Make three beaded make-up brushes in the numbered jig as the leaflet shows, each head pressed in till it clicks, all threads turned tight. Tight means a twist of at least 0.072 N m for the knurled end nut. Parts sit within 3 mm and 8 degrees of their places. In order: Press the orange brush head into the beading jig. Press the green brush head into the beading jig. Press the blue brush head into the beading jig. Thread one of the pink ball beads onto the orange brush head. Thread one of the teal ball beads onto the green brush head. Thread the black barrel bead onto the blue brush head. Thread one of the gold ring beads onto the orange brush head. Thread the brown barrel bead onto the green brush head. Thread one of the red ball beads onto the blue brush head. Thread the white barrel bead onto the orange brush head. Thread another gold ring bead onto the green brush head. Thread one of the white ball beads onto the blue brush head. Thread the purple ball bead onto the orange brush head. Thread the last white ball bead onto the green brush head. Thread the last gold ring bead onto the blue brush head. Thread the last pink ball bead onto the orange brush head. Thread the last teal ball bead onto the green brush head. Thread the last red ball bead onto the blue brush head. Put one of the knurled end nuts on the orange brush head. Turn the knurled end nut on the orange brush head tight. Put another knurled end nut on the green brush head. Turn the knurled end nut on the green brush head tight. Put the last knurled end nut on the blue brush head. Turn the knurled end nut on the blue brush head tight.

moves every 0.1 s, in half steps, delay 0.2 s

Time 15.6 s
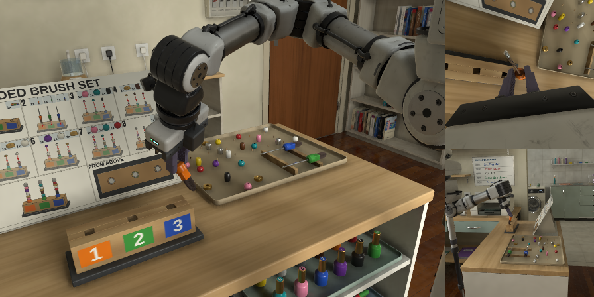C523 R472573399484589544562474575021e537506443

R427496444509520532500e425502437
R428496442509520532500e427504431
R433496446507520530500e434506431
R440498451507518528500e445498433
R456496465506512519500e461492444
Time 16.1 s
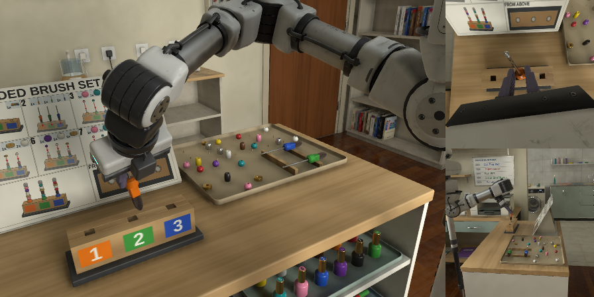C523 R453572384471578555581489558021e516507427

R472496477503508512500e478498466
R487498491501504508500e491500486
hold
hold
hold
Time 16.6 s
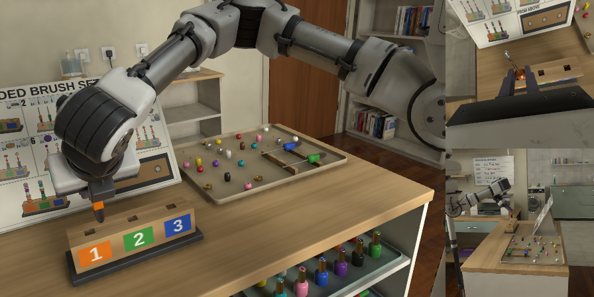C523 R443572376466571562587500549021e507507415

hold
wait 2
R483508500497500498500
R468516499494500495500
R468516499494500495500
R481512499
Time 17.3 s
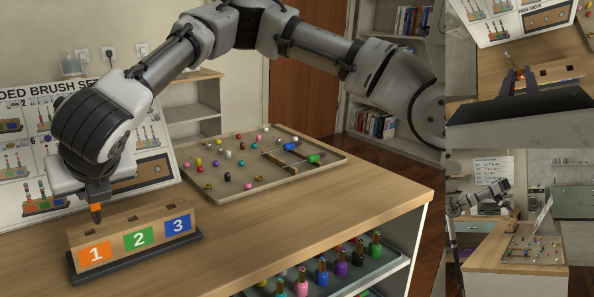C523 R440573376466572561587500549021e507507415

R491516498
R497526500
R499532502e496512499
R500534500e496512499
R500534500e496516502
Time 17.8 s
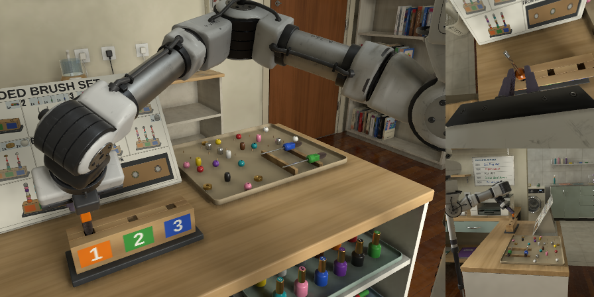C523 R437579376467574559587500549021e505511414

R500534500e494518501
R500526500498498499500
hold
hold
hold
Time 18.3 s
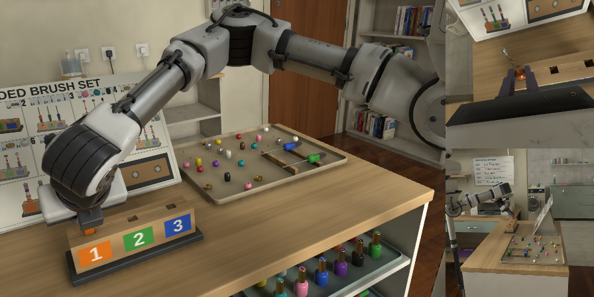C523 R437585376466573559587500549021e503514414

R499518502
R500526500
R500532500
R499532502
R499526502
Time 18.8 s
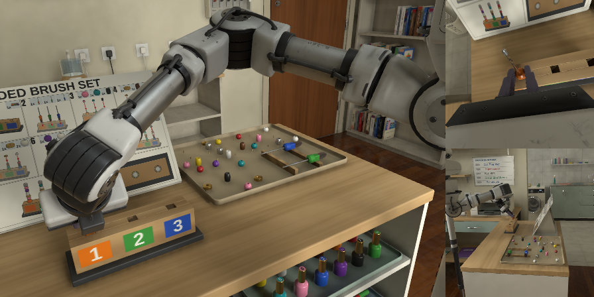C523 R437586376466573559587500549021e503516414

hold
R499508502
R499500502497500498510
R499500502498500499509
hold
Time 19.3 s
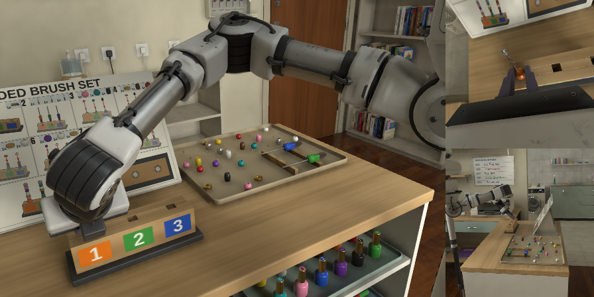C523 R437589376466573559587500549021e502517414

hold
hold
hold
R500498500
hold
hold
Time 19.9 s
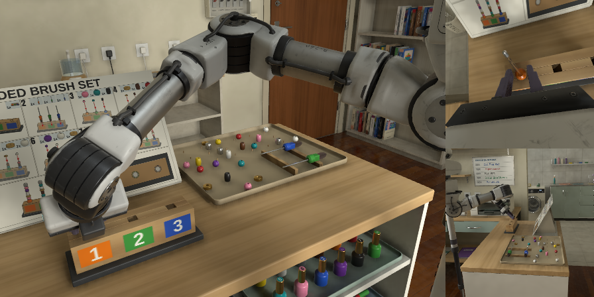C523 R437589376467574559587500549030e503517414

hold
R507492488497500498500e501490496
R517484477494500495500
R536478482489494487500
R552476501487490481500
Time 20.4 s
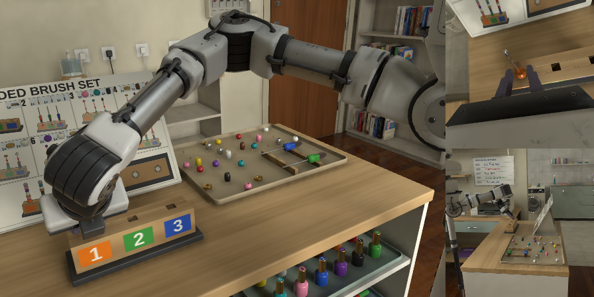C523 R437588375467574558587500549030e503517414

R560482529489484475500e548478560
R565490553491480471500e561480572
R567496564493478470500e567484571
R569498565493478470500e571490569
R570500564493478470500e573494566
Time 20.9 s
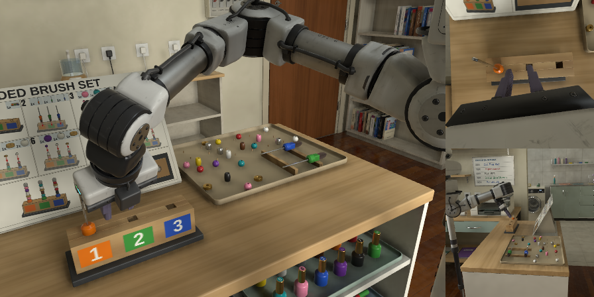C523 R452583380476585547578489561030e512512425

R571502562491478468500e575496560
R574506562491478468500e576500556
R575506560493478470500e574498547
R576508558493478470500e574504545
R576510558493478470500e573504539
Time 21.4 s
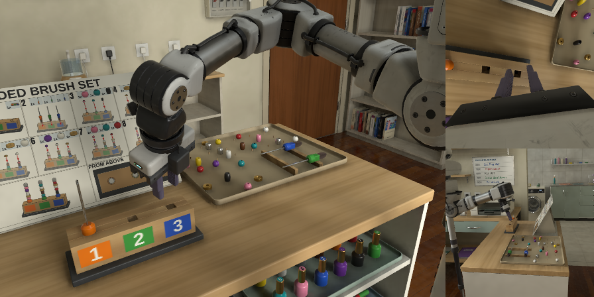C523 R470583396491593536559476577030e531510442

R577510557490478470500e575502533
R577510557491478471500
R577510557493478470500
R576510558493478470500
R577510557491478468500e567502517
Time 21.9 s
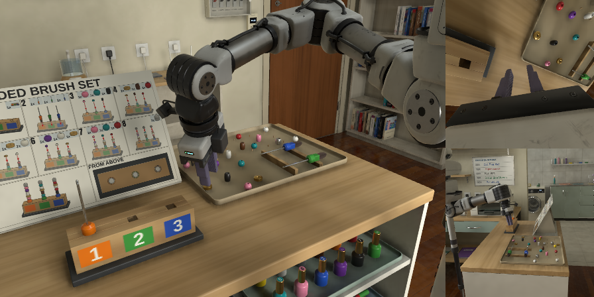C523 R490585412508595529534470589030e551511452

R577508557493478470500e568494513
R577506557493478470500
R576508558493478470500
R578508560493476470500
R578506560491476471500e556494499
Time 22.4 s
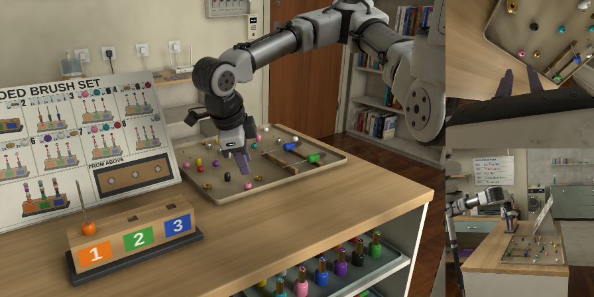C523 R510587427527593526506471596030e569512456

R576506558491478471500e552490496
R576504558493478470500e548490496
R576504558493478470500e546490494
R575506560491478471500e543490492
R575508560491478471500e539492491
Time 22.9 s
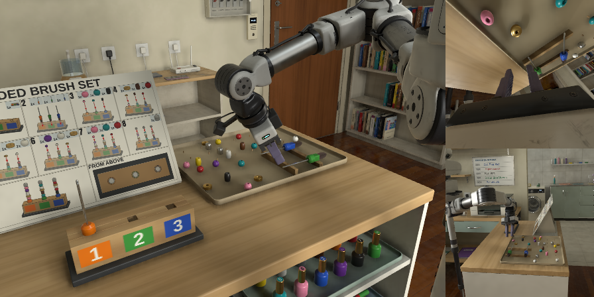C523 R530589443544585528479480596030e584511456

R573510559491478471500e534490490
R566516556493478472500
R553522549493480475500
R536522536496486482500
R521516523498492489500
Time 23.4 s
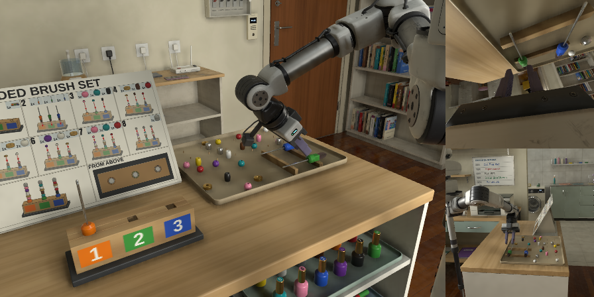C523 R547592457557576532458493590030e594509454

R510508510499496494500
hold
hold
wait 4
R500508500
R502518501
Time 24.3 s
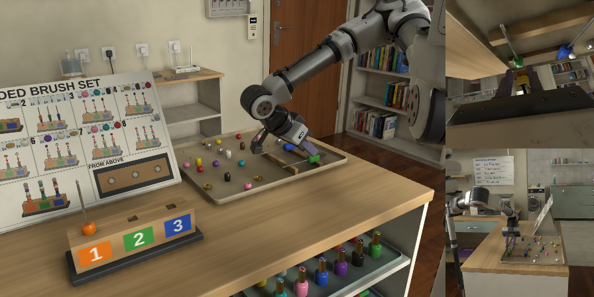C523 R553596463561571535451500587030e595510454

R502532501
R500542503
R499532502
R500514500e493504502
hold
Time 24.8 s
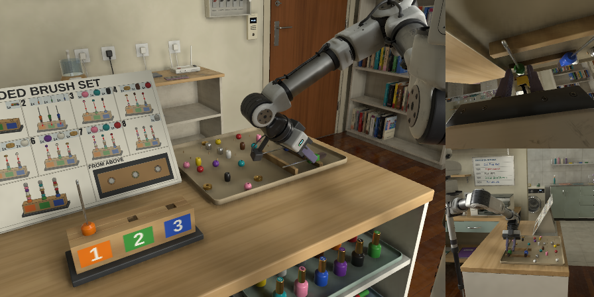C523 R553602463562571535451500587030e594514456

hold
hold
R499500502500500500479
hold
hold
hold
